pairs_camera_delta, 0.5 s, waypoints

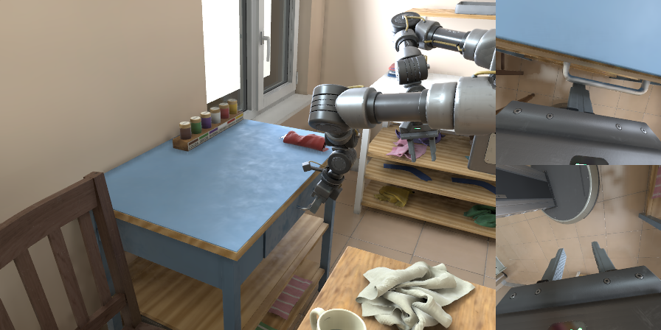R 568 -24 1395, 25 93 28, -83 5 55, 50. L 215 141 1392, -31 77 56, 50 -38 78, 0. Base. Camera 1385, -1 -90 -43

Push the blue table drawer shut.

R: position x=-1 y=+0 z=+1 rotation rx=+0.0 ry=+0.0 rz=-0.1 | L: position x=-17 y=-5 z=+7 rotation rx=+0.4 ry=-0.6 rz=+0.7 grip=+1 | base forward=+0 left=+0 turn_left=+0.0
